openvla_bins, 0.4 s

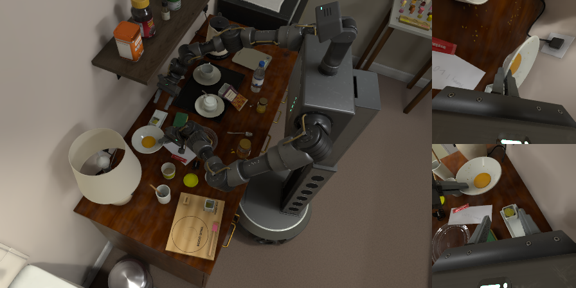R -282 -206 1635, -46 85 26, -82 -51 25, 60. L -269 -12 1575, -79 25 55, -60 -46 -66, 4. Base. Camera 1458, 6 -51 -86

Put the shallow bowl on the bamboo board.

128 128 128 128 128 128 140 175 146 105 127 136 141 0 128 128 128
